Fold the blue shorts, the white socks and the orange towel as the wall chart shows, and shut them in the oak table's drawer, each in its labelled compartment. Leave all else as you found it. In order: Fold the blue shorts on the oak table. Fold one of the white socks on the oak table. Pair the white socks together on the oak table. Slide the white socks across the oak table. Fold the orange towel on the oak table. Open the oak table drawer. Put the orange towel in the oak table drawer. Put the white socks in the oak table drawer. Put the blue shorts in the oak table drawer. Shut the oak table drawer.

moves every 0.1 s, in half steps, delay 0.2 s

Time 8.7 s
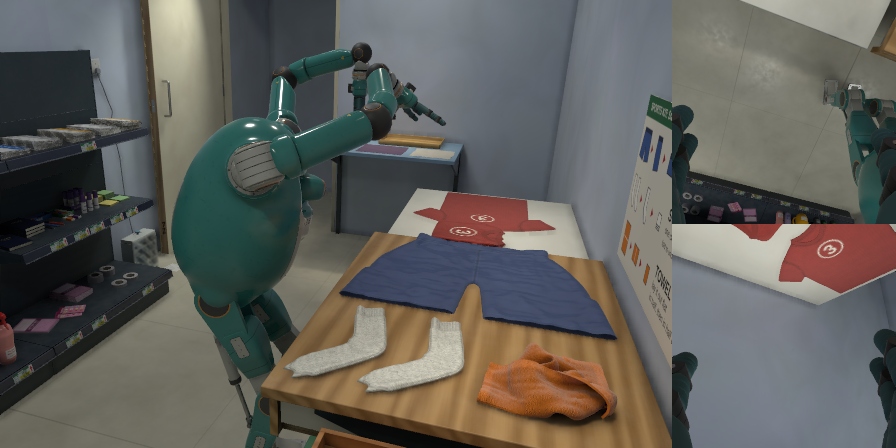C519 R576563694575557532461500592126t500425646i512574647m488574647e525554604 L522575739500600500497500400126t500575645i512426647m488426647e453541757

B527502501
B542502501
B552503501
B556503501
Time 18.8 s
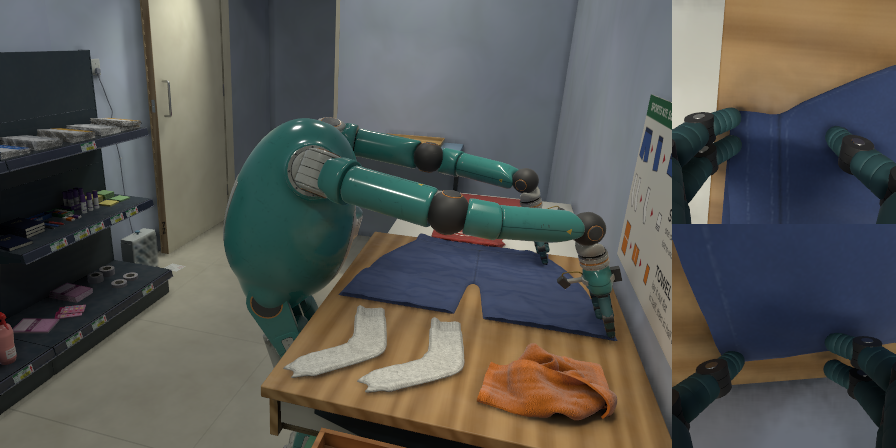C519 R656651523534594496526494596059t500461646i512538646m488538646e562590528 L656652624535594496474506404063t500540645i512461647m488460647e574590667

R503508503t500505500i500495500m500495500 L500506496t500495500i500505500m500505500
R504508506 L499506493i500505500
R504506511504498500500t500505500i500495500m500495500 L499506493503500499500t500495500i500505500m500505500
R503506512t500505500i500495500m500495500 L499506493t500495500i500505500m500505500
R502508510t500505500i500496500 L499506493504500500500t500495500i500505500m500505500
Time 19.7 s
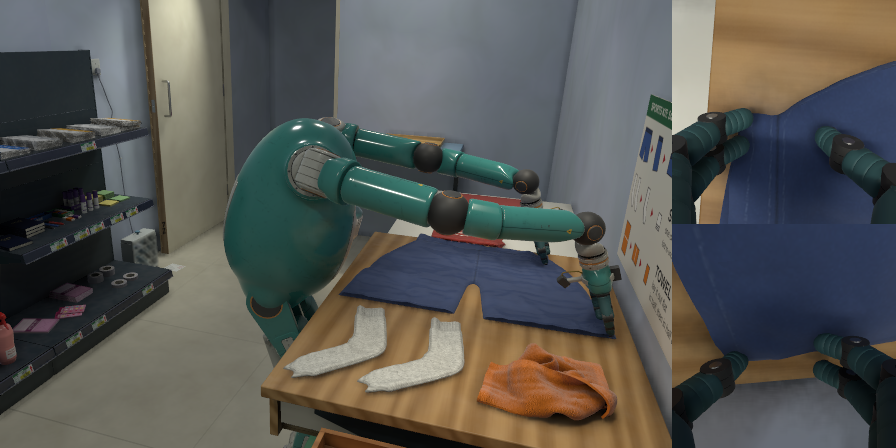C519 R657651525535594498526493596047t500465646i512529646m488529646e562590528 L655652622535594498474508404046t500531645i512470647m488467647e572589663

R504508511505498498500t500505499i500496500m500496500 L499506493504498500500t500496501i500505500m500505500
R504508511507498499500t500505499i500496500m500496500 L499506493t500496501i500505500m500505500
R502508510507498499500t500505500i500496500m500496500 L500506496505498498500t500495500i500505500m500505500e487500470
R503508512507498499500i500496500m500496500 L501506494t500495500i500505500m500506500e480498456
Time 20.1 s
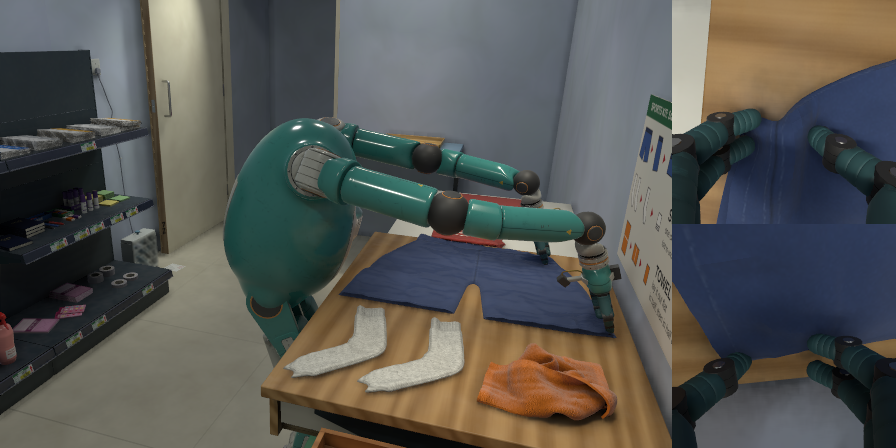C519 R657651526536593500525491596041t500467646i512525646m488525646e562591528 L655652621535594500475510404037t500527645i512475647m488470647e571589659

R503508508t500504500i500496500m500496500 L498506495505498498500t500495500i500505500m500506500
R502508510504500500500t500504500i500496500m500496500 L497506497505498498500t500495500i500505500m500506500
R503508512t500504500i500496500m500496500 L499506497t500495500i500505500m500506499
R504508511t500504500i500496500m500496500 Lt500496500i500505500m500507499
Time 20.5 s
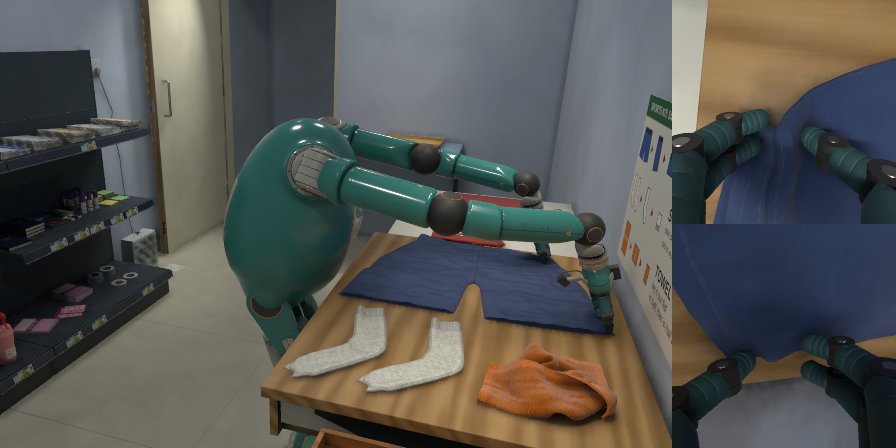C519 R657651527537593503524487596033t500470645i512520646m488520646e562591528 L655652619536593503476512404026t500521645i512481647m488475647e569588653

R503508508t500504500i500496500m500496500 L500506500502500501500t500496501i500505500
Rt500504500i500496500m500496500 Lt500496500i500506500m500506500
Rt500504500i500496500m500496500 Lt500495500i500506500m500505500
Rt500504500i500496500m500496500 L501506503t500495500i500506500m500505500
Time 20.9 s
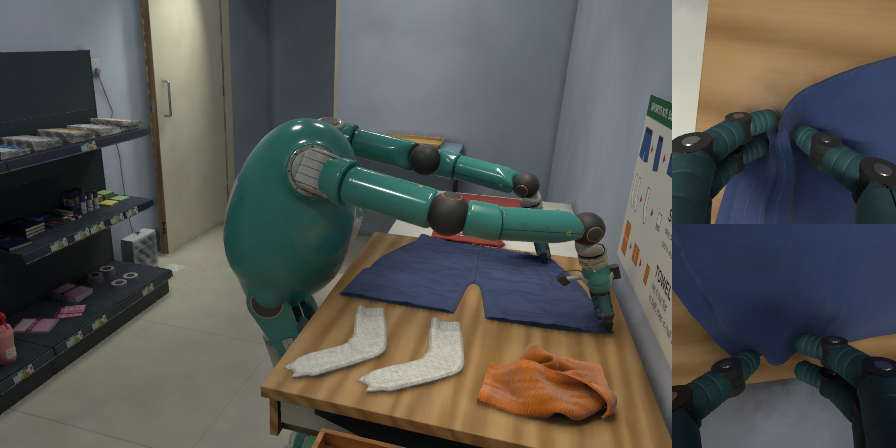C519 R658651529537593504524486596025t500473645i512516646m488515646e562591529 L654652619537593505477514404015t500516645i512487647m488481647e568588653

Rt500504500i500495500m500496500 Lt500495500i500506500m500506500
Rt500504500i500495500m500496500 Lt500494500i500506500m500506500
Rt500504501i500495500m500496500 Lt500498499i500507499m500507499
Rt500504501i500494500m500495500 Lt500499499m500508499
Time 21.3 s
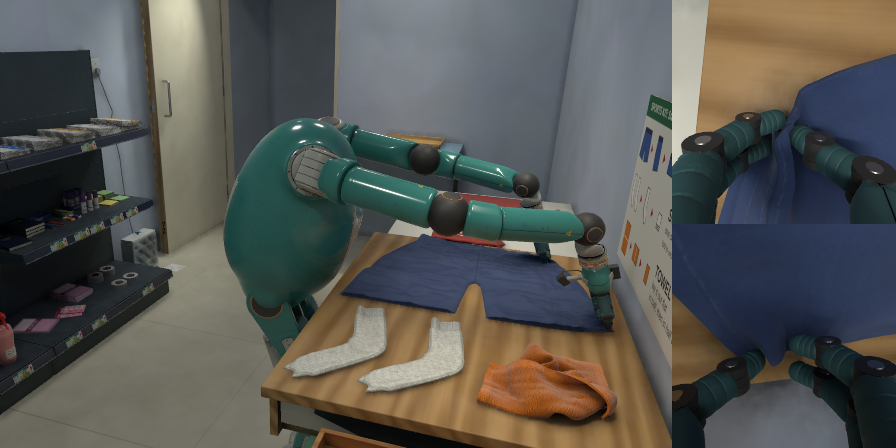C519 R658651529537593504524486596016t500478645i512511647m488510646e562591529 L654652619537593505477515404006t500512646i512493647m488485647e568588652

Rt500504500i500494500m500495500
Rt500506500i500496499m500495500 Lm500504499
Rt500506500i500499499m500495500 Lt500488495i500510495m500508496
Rt500505500 Lt500479490i500517492m500515493
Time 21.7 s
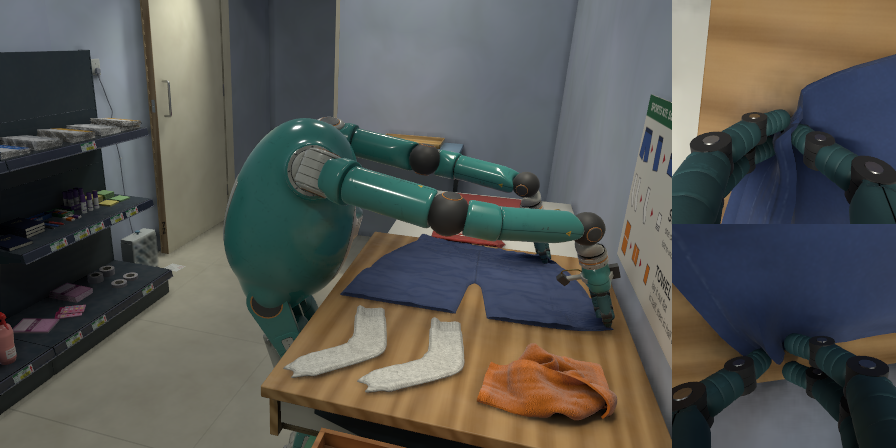C519 R658651530537593505523485596007t500482646i512508648m488505647e562591529 L654652619537593505477515404003t500513647i512497648m488489647e568588652

Rt500506500 Lt500472484i500522487m500519490
Rt500506500
Rt500506500i500499500 Lt500474485
Rt500506500
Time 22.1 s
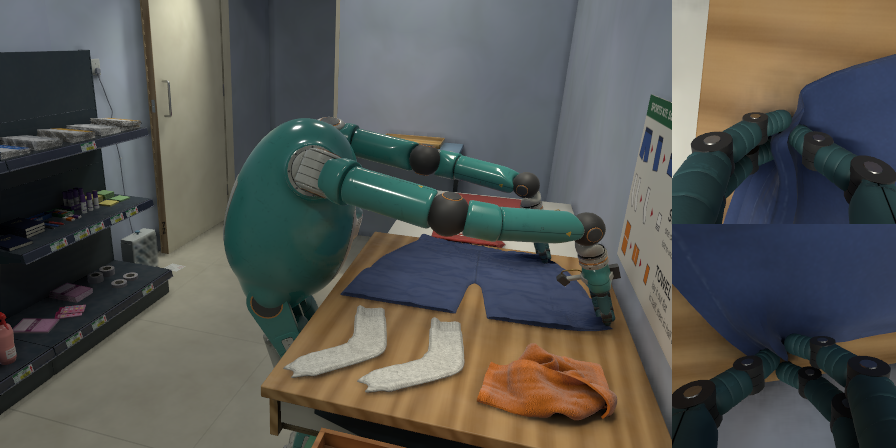C519 R658651530537593505523485596000t500489646i512509647m488501647e562591529 L654652619537593505477515404000t500511646i512497648m488493645e568588652

Rt500507499 Lm500516492
Rt500507497i500495498m500495498
Rt500516492i500487495m500487494
R499506497t500524485i500480490m500481489
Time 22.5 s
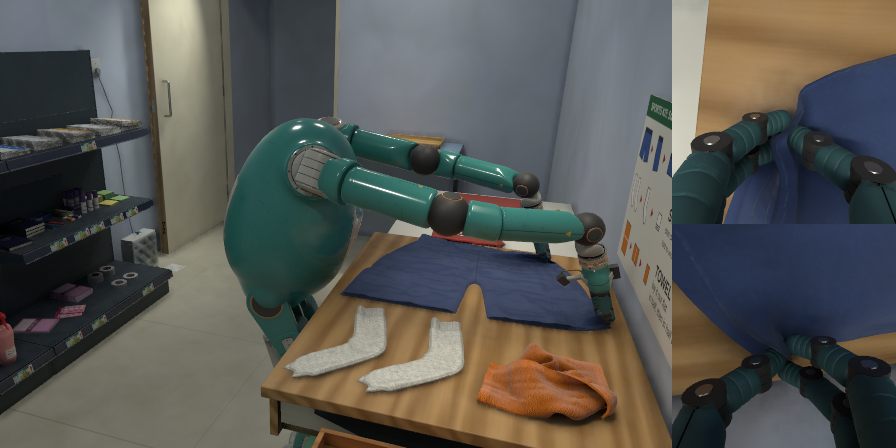C519 R658651529537593505523485596000t500494647i512509647m488502648e562591529 L654652619537593505477515404000t500511646i512497647m488493645e568588652

R499504497t500525484i500478490m500479488
hold
Rm500482489
Ri500479490
hold
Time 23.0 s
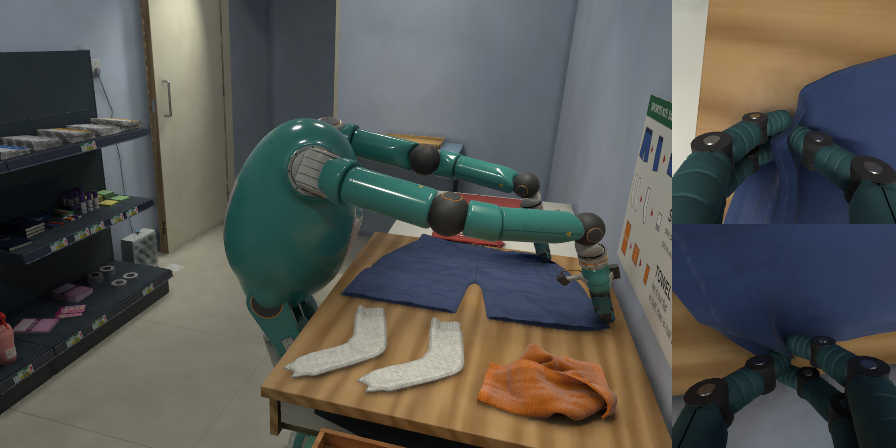C519 R658651530537593505523485596000t500496645i512508647m488499646e562591529 L654652619537593505477515404000t500511646i512497647m488493645e568588652

hold
R496494498 L500500500e514500533
R493482501497500501500 L495494502498500499500e527498561
R492474503 L493490506e525494562
R493470506498500499500 L494484504496502498500e516492542
R489478504498500499500 L493492501
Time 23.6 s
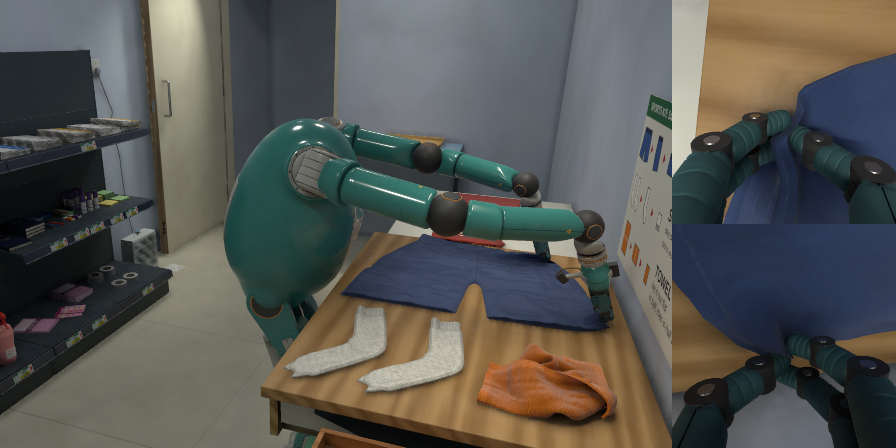C519 R657648529537593504524486596000t500496645i512508647m488499646e561590527 L654651619537593505477514404000t500511646i512497647m488494645e571588658

R490472502 L494484499498500499500
R490476502498500499500 L493488501498500499500
R492476503 L494488504
R492474503496500498500e492480488 L494488504496500500500
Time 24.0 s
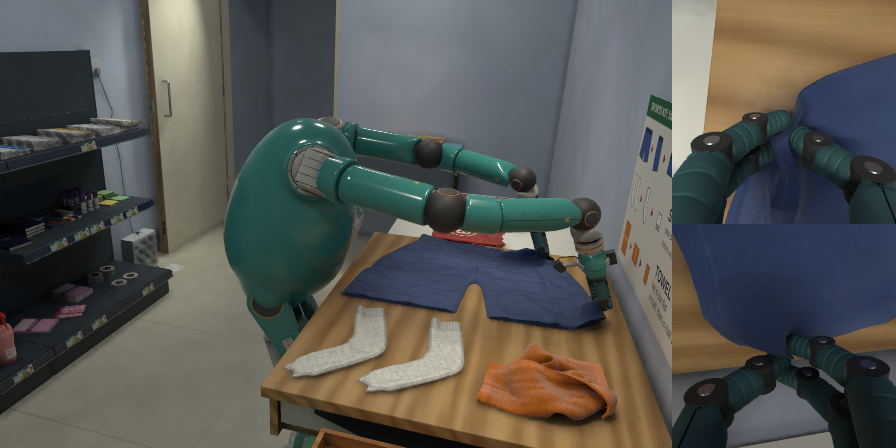C519 R655643530538593503524487596000t500496645i512508647m488499646e559587523 L653648619538592503476513404000t500511646i512497647m488494645e573586666

R489474504e491478485 L493486501
R482468505498500499500 L488482503496500498500
R474464508496498498500 L483480503497500497500
R472454509 L482474505497498497500
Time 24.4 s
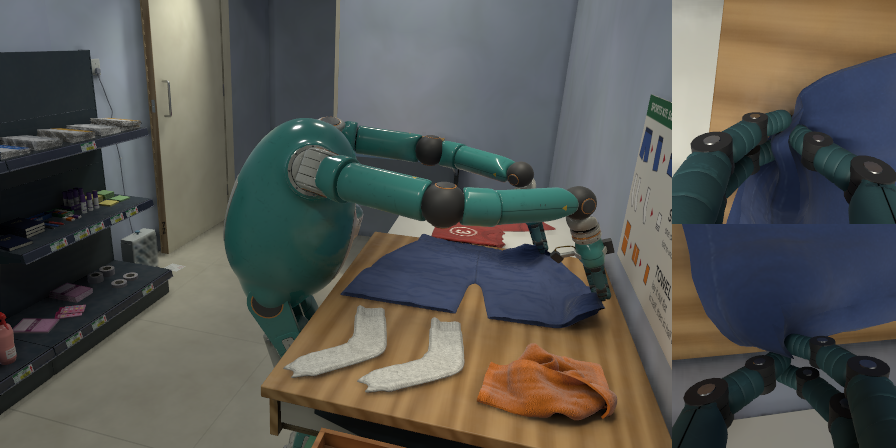C519 R653637531539592501523489597000t500496645i512508647m488499646e557583520 L651645619539592501476511403000t500511646i512497647m488494645e575585671

R472456509497498497500 L480474504496498498500
R472456509497498497500 L482474505496498498500
R472456509496498498500 L482474505497498497500
R472456509496498498500 L482476505497498497500
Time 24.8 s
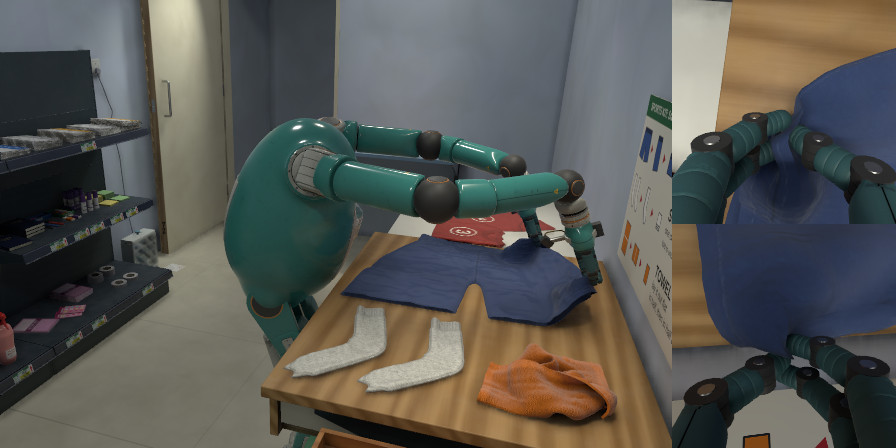C519 R648628533541591499522491597000t500496645i512508647m488499646e552579514 L648640620541591499477509403000t500511646i512497647m488494645e576582679

R472458509497496497500 L481476507497498497500
R470456508 L482474505496496498500
R470456508496498498500 L480474504496498498500
R472456509496498498500 L480474504496498498500
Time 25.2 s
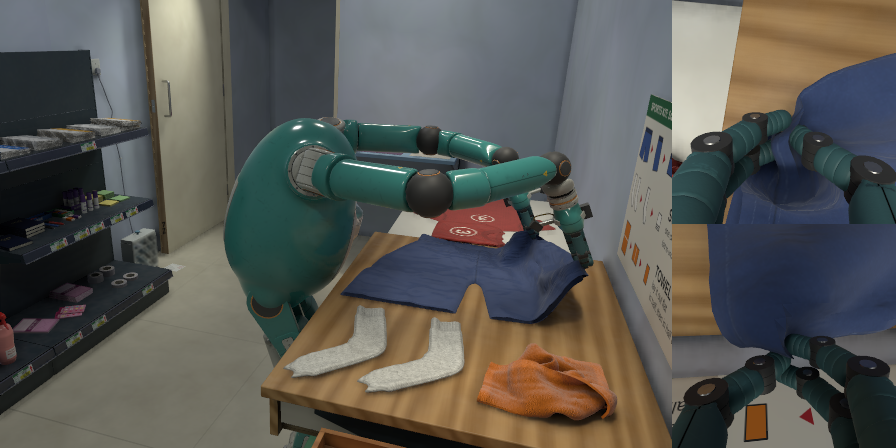C519 R641618535544590498520493598000t500496645i512508647m488499646e547574510 L644633621544590498479507402000t500511646i512497647m488494645e577580686

R472458509496498498500 L482474505497498497500
R472456509497498497500 L483474503497498497500
R474458508497498497500 L482478505
R484474506 L488486503498498499500
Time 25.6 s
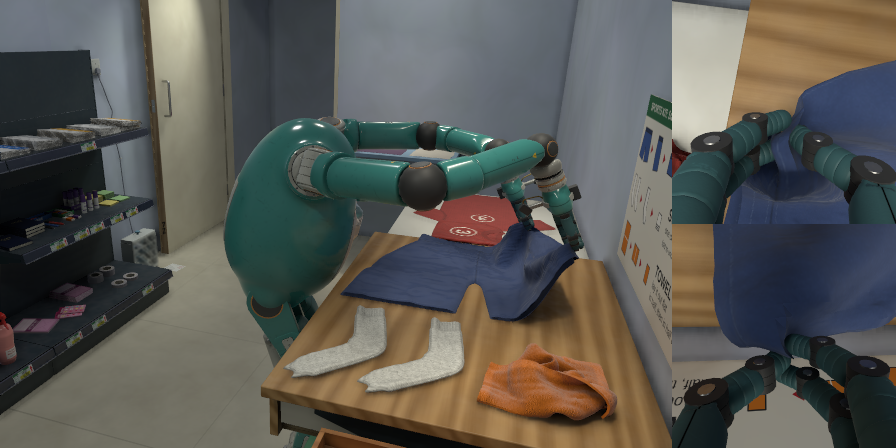C519 R635608537545589496519495598000t500496645i512508647m488499646e543570507 L640627622546589496481505402000t500511646i512497647m488494645e577577690

hold
hold
R501500498
hold
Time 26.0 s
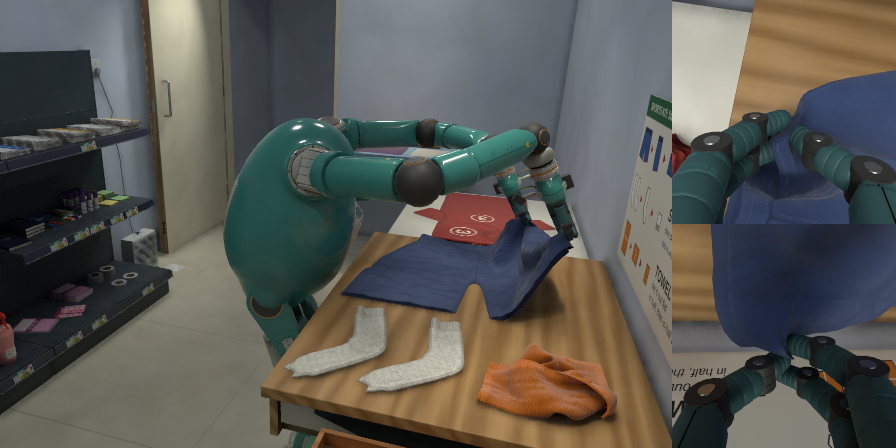C519 R632603538547588496518496598000t500496645i512508647m488499646e541568505 L638625623547588495482504402000t500511646i512497647m488494645e577575693

hold
hold
hold
hold
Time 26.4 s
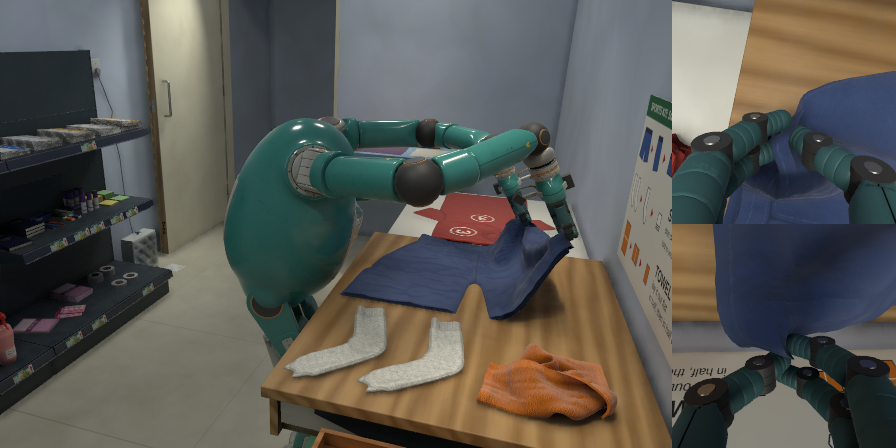C519 R632603537547588496518495598000t500496645i512508647m488499646e541568505 L638625623547588495482504402000t500511646i512497647m488494645e577575693

hold
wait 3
B498501499
B494505496
B489511492
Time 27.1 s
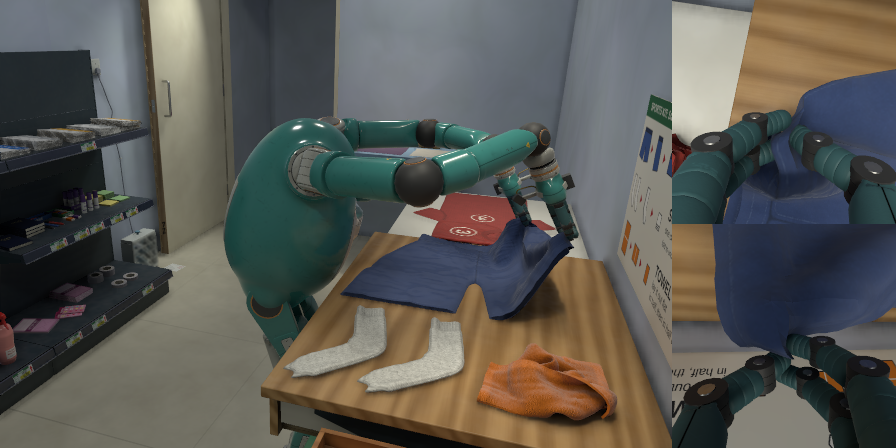C519 R632603537546588496518495598000t500496645i512508647m488499646e541568505 L638625623547588495482504402000t500511646i512497647m488494645e577575693

B483517488
B477522485
B472526481
B468530478
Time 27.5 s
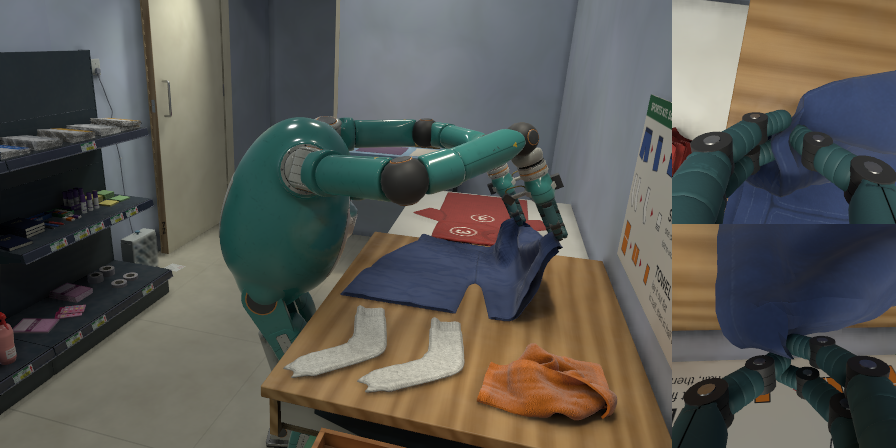C519 R625604539546589495520495598000t500496645i512508647m488499646e534568508 L633625624547588494480504402000t500511646i512497647m488494645e574575695

B465533476
B463536474
B461537473
B461537473
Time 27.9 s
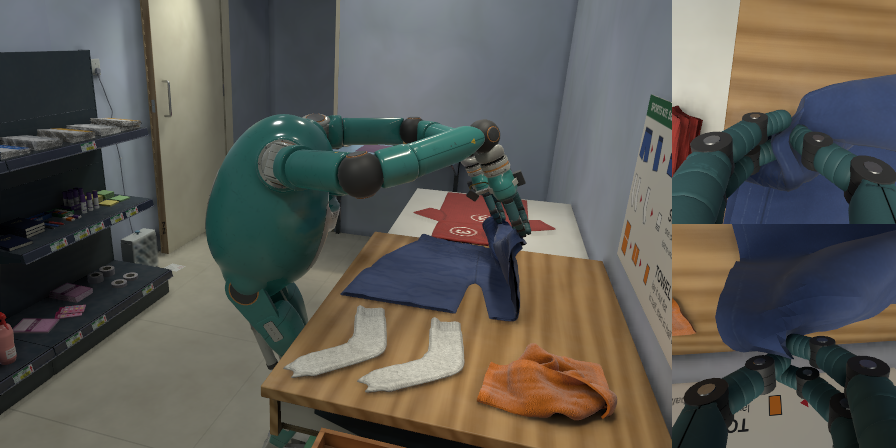C519 R604604543546588491527495596000t500496645i512508647m488499646e513568518 L618625627546588491473504404000t500511646i512497647m488494645e565575702

B462537473
B463536474
B465534476
B468530478
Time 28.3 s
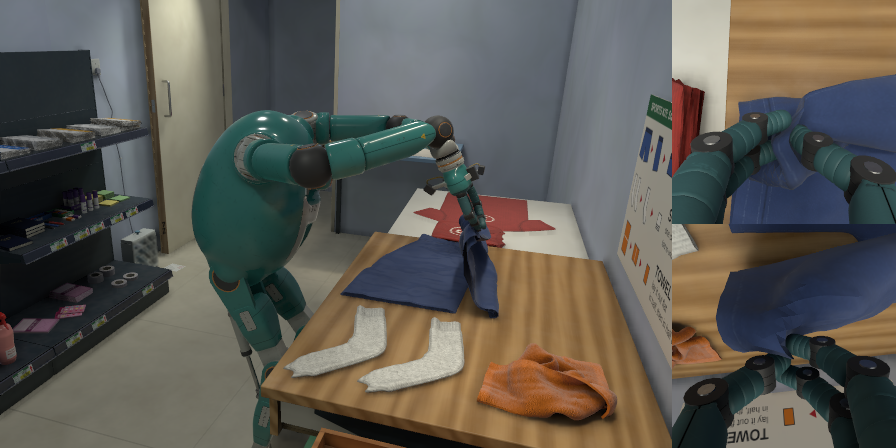C519 R581603550545588488535495594000t500496645i512508647m488499646e488568533 L601625633545588487465504406000t500511646i512497647m488494645e555575712

B472526480
B477522484
B482517488
R503502499 B488511492
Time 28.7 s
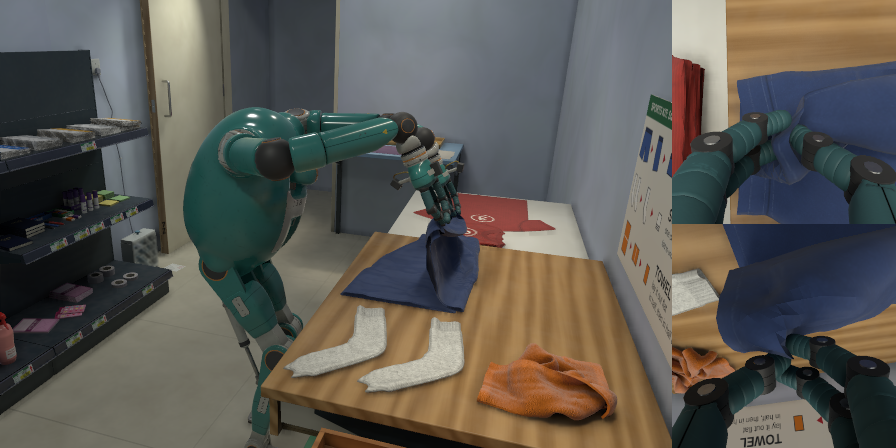C519 R563603557544588485541495591000t500496645i512508647m488499646e468568546 L589625639545588484460504409000t500511646i512497647m488494645e546575720

B494506495
hold
hold
hold
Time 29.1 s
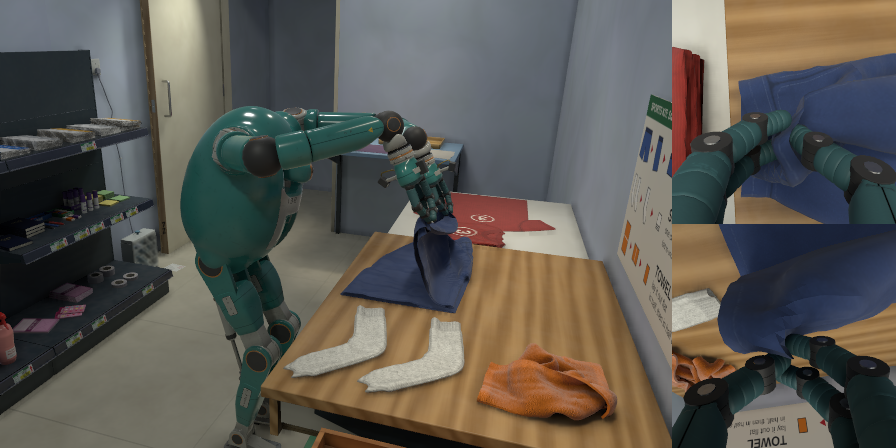C519 R557603560544588484543495590000t500496645i512508647m488499646e460568552 L584625641544588483458504410000t500511646i512497647m488494645e543575724

hold
hold
hold
hold
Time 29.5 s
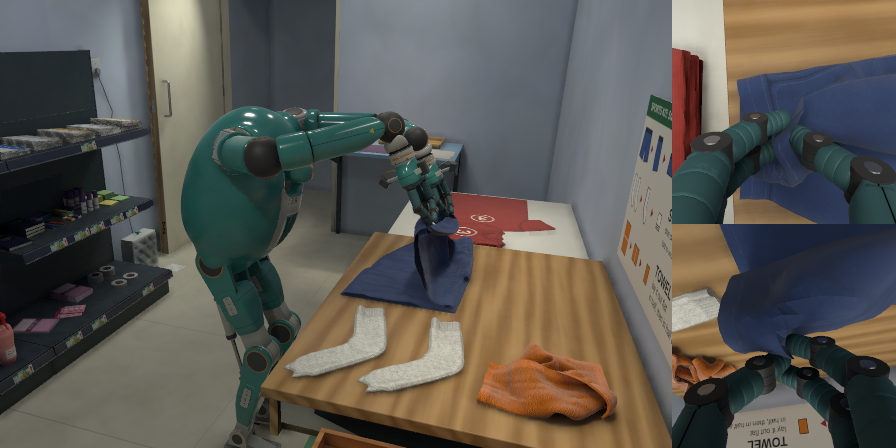C519 R557604559544588484543495590000t500496645i512508647m488499646e461568552 L585625640544588484458504410000t500511646i512497647m488494645e544575724

hold
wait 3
R485512504495498487500 L495506502496498489500
R471522511489498475500 L488512503492496479500
R460526515487498470500 L483514503489496475500
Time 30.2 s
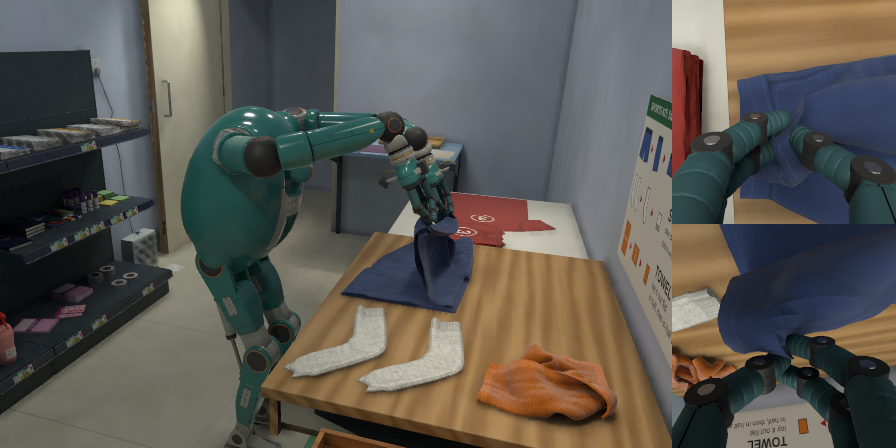C519 R557603560544588484543495590000t500496645i512508647m488499646e461568552 L585625640544588484458504410000t500511646i512497647m488494645e544575724

R461524518485496469500 L486510502487496475500
R462528516485496469500 L486512502487496475500
R465528515487496470500 L486514502489496475500
R463528514487496470500 L488514503489496475500
